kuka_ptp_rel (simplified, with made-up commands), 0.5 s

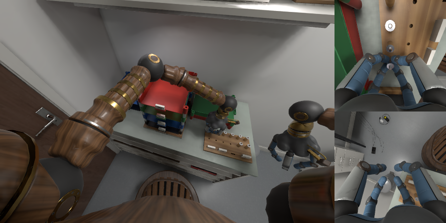R joints 96 106 -110 137 87 -94 -8, 281 -561 192, -39 -30 -87, 58 65 -49, 38, tips 0 -29 179, 29 0 179, 0 29 179, -29 0 179. L joints -12 91 -114 88 -87 65 -47, 499 -271 50, 0 0 -100, -82 -57 1, 13, tips 0 17 177, 17 0 177, 0 -16 177, -16 0 177. Torso joints 332. Base. Head 5 54. Camera 109 2 767, 59 6 -81, 9 -100 0

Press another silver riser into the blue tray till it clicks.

L: PTP_REL {A1 2.93, A2 6.16, A3 4.56, A4 4.87, A5 4.13, A6 4.03, A7 -1.10}
L: GRIP(0.0)
L: SET_thumb({thumb_x 0.0, thumb_y 5.8, thumb_z 5.0})
L: SET_index({index_x 7.9, index_y -0.1, index_z 7.6})
L: SET_middle({middle_x 0.1, middle_y -8.6, middle_z 7.9})
L: SET_ring({ring_x -8.4, ring_y -0.2, ring_z 7.6})
